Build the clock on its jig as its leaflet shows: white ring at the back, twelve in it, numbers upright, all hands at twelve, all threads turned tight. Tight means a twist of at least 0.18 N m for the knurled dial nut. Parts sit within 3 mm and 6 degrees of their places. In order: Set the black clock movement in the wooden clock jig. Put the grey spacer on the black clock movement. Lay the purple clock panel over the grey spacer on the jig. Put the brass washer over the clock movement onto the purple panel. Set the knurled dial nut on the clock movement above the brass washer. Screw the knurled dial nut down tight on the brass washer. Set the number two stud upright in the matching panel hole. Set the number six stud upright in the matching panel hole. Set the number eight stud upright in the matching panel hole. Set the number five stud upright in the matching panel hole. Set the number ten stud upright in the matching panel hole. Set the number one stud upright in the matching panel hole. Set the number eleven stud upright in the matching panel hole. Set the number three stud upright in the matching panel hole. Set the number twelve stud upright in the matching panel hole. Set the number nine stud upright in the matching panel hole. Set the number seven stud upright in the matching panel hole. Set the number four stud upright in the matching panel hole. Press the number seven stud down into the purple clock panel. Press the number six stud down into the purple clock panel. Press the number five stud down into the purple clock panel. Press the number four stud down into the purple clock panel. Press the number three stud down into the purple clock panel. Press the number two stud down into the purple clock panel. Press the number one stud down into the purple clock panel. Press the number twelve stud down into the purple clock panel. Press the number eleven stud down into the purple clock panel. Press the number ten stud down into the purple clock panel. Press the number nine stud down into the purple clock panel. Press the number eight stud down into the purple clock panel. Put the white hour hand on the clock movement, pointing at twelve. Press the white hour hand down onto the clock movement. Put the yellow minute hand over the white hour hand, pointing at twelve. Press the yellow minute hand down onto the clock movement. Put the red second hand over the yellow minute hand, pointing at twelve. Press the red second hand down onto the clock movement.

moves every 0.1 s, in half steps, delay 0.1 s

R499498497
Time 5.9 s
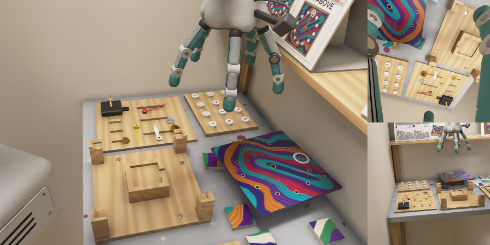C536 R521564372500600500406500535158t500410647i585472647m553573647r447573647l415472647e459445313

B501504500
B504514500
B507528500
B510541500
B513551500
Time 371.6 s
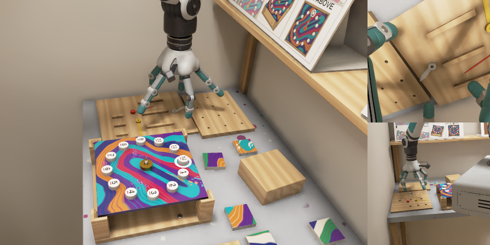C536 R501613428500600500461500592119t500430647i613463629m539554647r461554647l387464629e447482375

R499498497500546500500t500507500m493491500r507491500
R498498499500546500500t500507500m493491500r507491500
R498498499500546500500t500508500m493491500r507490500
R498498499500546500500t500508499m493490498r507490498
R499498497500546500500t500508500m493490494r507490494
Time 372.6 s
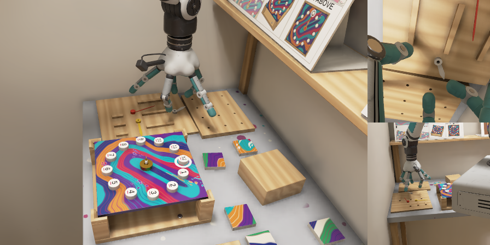C536 R501613428500600500545500589053t500458644i613463629m518525634r482525633l387464629e447482375

R499498497500546500500t500510490m497495500r506491500
R499498497500546500500t500510494m497496500r503496500
R501498498500544500500t500508497m497496500r503496500
R500498500500544500500t500507499
R498500499500546500500t500505500
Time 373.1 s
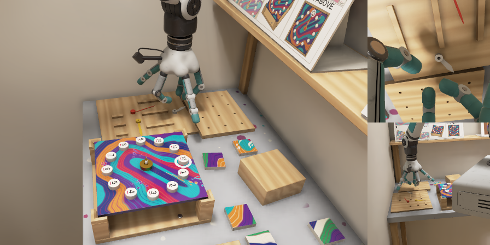C536 R501613428500600500578500563029t500474633i613463629m512517633r488516633l387464629e447482375

R499498497500546500500t500505500
R499498497501546498500t500501499m499499499r500499499
R499498497501546498500t500503498i498501502m498497498r502498498l501500501
R498498499500546500500t500502500i501500500m500499500r500501500l500499500
R498498499500546500500t500501500i500500501m500499500r500499500l500499500
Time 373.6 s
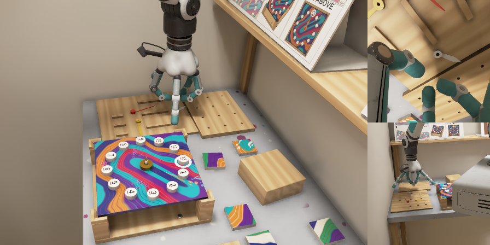C536 R501613428500600500597500524021t500479631i612464630m510514632r490514632l388464630e447482375

R499498497500544500500t500503499i497501503m499498499r501498499l502501502
R499498497500544500500t500501501i499500500m501501501r499501501l499500499
R499498497500546500500i501500499l499500499
R498498499500546500500m501502501r499502501
R498498499500546500500
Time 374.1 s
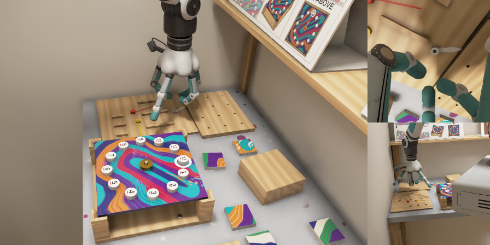C536 R501613428500600500598500481021t500481633i610464632m511515633r489515633l388463629e447482375

R500498500500546500500i504499496
R501500498500546500500i503499497
R499498497500546500500
R499498497501544498500
R498498499501544498500
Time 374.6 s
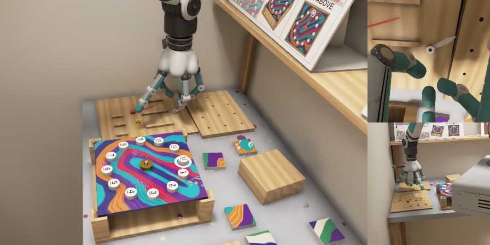C536 R501613428500600500581500441022t500481633i611464631m511515633r489515633l387463629e447482375

R497498501500546500500
R497498507500542500500
R495500515500536500500
R495508515500522500500
R495518511
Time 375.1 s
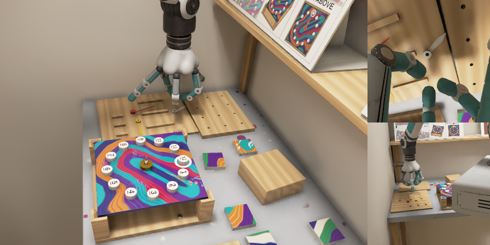C536 R501613431500600500554500416022t500481633i611464631m511515633r489515633l387463629e447483376

R497524507
R498524504
R497520501
R498512499
R499506497
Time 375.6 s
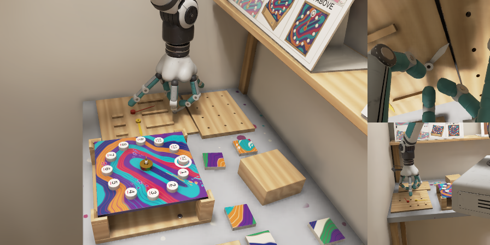C536 R500619432500600499553500415022t500481633i611464631m511515633r489515633l387463629e448488378

hold
hold
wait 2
R498508499
R498518499
R498524499
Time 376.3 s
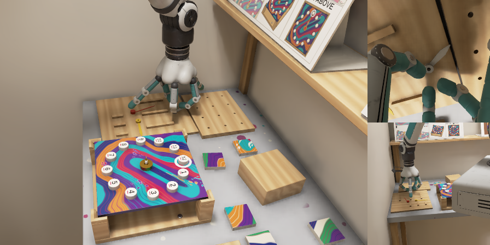C536 R500621432500600500553500415022t500481633i611464631m511515633r489515633l387463629e448489378

R498522499
R497520496
R499516497
hold
R498502499
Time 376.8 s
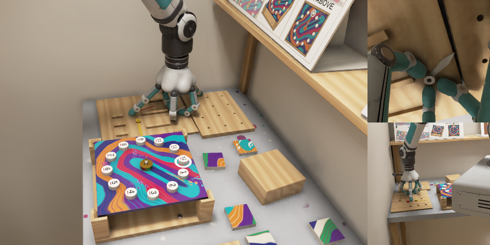C536 R500627432500600500553500415021t500481633i612464630m511515633r489515633l387463629e449493380

hold
Ri502499498
Rt500502500i501499499m499499500r501498500
Rt500505500m497496500r503496500
hold
Rt500505500m497496500r503496500
Rt500505500m497496500r503496500
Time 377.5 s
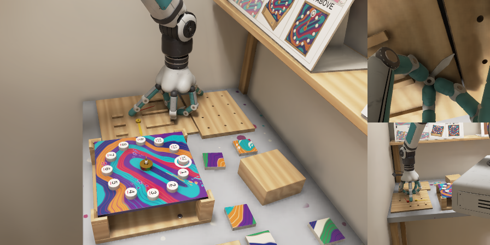C536 R500627433500600500553500415013t500486632i613463629m509512632r492512632l387463629e449493380

Rt500500501m499498500r503496500
Rt500502498i499501501m499498498r501498498l501501501
Rt500505496i496502504m497496496r502496496l505502504
Rt500508493i493502506m495495494r503495494l506502505
Rt500507494i494502505m496495495l506502505
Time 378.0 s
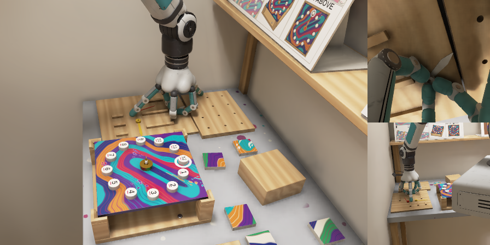C536 R500627433500600500553500415008t500488632i613464629m508510632r493510632l390465632e449493380

Rt500507495i494502506r504495496l506502505
Ri494502505l506502505
Rm496494496l506502505
hold
R498494495
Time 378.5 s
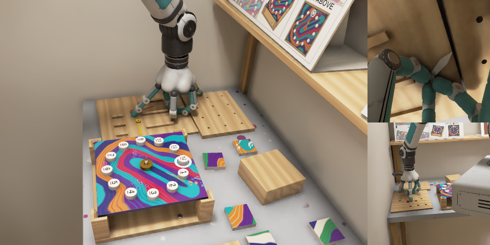C536 R500627433500600500553500415008t500489632i610464631m508510632r493510632l393466635e449493380

R498486495i494502505m495495495r504495495l506502505
R498476495500502500500i494502505l506502504
R498464490i494502505l506502504
R494452466500508500500i494502504l503501502
R486448436500518500500i494502504l504501503
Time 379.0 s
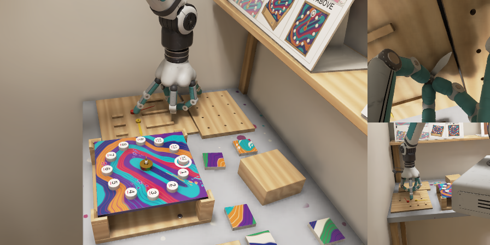C536 R500621431500600500552500415008t500489632i603467638m508510632r493510632l401468641e448489378

R484456408500524500500i495502503
R480466391499528502500i494502504l501500500
R479472386499530502500i494502503l497499498
R478474388498530499500
R478474388498528499500
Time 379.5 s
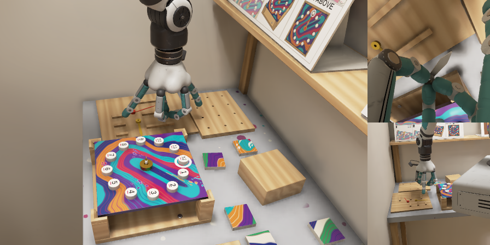C536 R495611405500600501530501404008t500489632i594470643m508510632r493510632l404469642e445471365

R478474388499528502500i496501501
R479474386499530502500
R479474389498530499500
R481478398498526499500
R482484412497522501500
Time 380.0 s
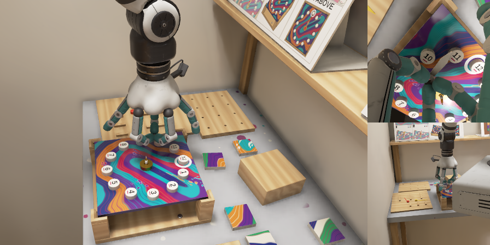C536 R489604375501600501503501400008t500489632i589471645m508510632r493510632l400468640e440458349

R487494439499516502500
R492502465500510500500
R496504485
hold
hold
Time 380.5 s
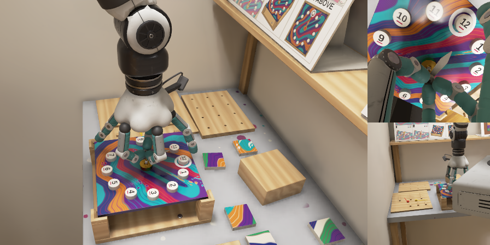C536 R487604363500600501492501400008t500489632i589471645m508510632r493510632l400468640e438454341

R498508499504502500500
R499516497509506500500
R499518497509506500500
R501518498
R498518499
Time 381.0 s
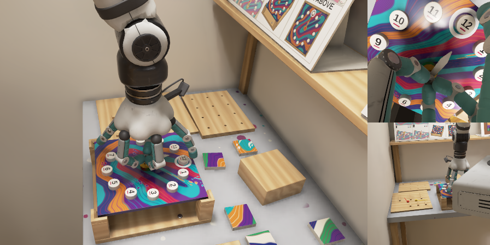C536 R487607363500600505489505401008t500489632i589471645m508510632r493510632l400468640e440455341

R498516499502500501500
hold
hold
hold
Rt500505496m496496497r504497497
Rt500502499m498499499r501499499
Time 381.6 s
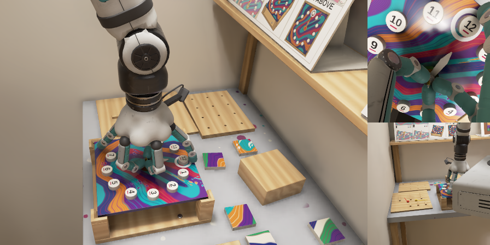C536 R487610363500600506489506401008t500488632i589471645m507510632r493510632l400468640e443457341

Rt500499500m500501500r500501500
hold
Rt500499500m501501500r499501500
Rt500499500m501501500r499501500
Rt500496500i504499498m502503500r498503500l498499498
Rt500495500m503504500r498503500
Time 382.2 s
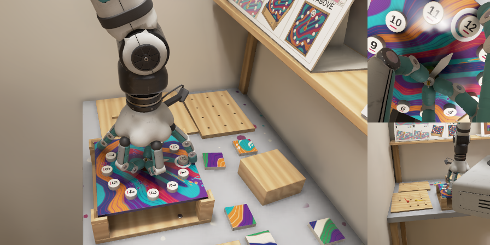C536 R487610363500600506489506401012t500487632i589471645m508512632r492511632l400468640e443457341

Ri507498497m502502500l496499497
Ri510496494l492497494
Ri515495491m500500501r499501501l492498494
Ri514495490l490497491
Ri510497493
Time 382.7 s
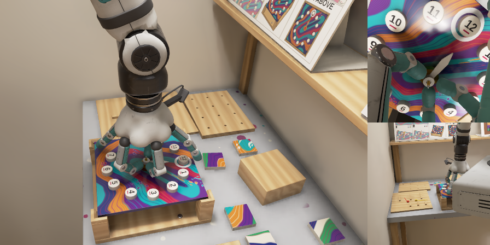C536 R487610363500600506489506401020t500482632i602467638m511514632r490514632l397466638e443457341

R500494500496500500500i504499496l493497494
R500488500494500499500i504499496
R500484500492500498500l493498494
R498486499491500500500l496499496
R498490499
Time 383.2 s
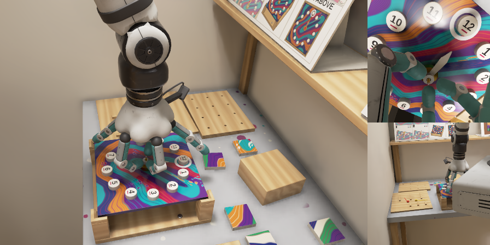C536 R487608363500600502489502401020t500482632i612464630m511514633r489515633l389464631e441456342

hold
Rl497499497
Rl497499498
Rt500501501m499498500r501499500
Rt500504501m497496500r503496500
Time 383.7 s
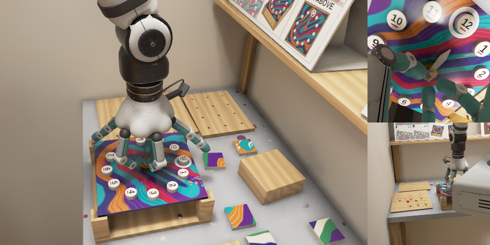C536 R487607363500600500489500401020t500482632i613464629m511514633r489515633l389464631e441456343

Rt500505500m497496500
Rt500505500m497496500r503496500
Rt500502498i500500501m498498498r501498498
Rt500506496i496501504m496495496r503496496l504501504
R498500499t500501499i499500500m499499499r501499499l499500500
